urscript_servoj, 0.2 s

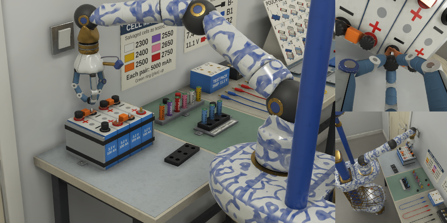R joints 10 59 52 56 -43 81 -59, 650 120 165, -1 0 -100, 0 100 0, 18, tips 0 -17 146, 15 9 146, -14 8 146. Torso joints 580. Base. Camera -502 1179 853, 57 -70 -43, -77 -63 2
servoj([0.1785, 1.0329, 0.8993, 0.9839, -0.7484, 1.4155, -1.0270])
rq_move(222)
set_thumb([0.000, -0.017, 0.146])
set_index([0.015, 0.009, 0.146])
set_middle([-0.014, 0.008, 0.146])
set_torso([0.580])
set_base([0.000, 0.000, 0.0000])

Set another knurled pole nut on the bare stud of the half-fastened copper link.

servoj([0.1847, 1.0306, 0.8964, 1.0049, -0.7513, 1.3934, -1.0183])
rq_move(248)
set_thumb([0.000, -0.006, 0.140])
set_index([0.000, 0.000, 0.137])
set_middle([0.000, 0.000, 0.137])
set_base([0.000, 0.000, -0.0001])
